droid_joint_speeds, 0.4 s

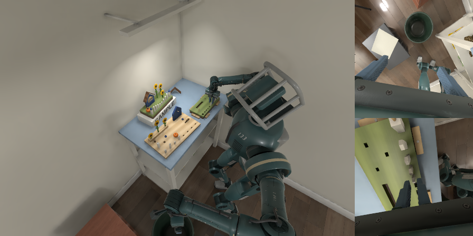R joints 93 138 -102 129 -98 83 -57, 124 -516 76, 1 0 -100, -75 67 -1, 15. L joints -38 129 37 96 119 -81 28, 459 341 239, 0 0 -100, 0 -100 0, 110. Torso joints 410. Base. Camera 427 508 1060, 0 -66 -75, -100 7 -6

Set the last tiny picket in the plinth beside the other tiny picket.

[0.06, -0.37, 0.07, 0.27, 0.06, 0.15, 0.65, 0.80, 0.00, 0.00, 0.00, 0.00, 0.00, 0.00, 0.00, 0.00, 0.000, 0.000, 0.000, 0.000]
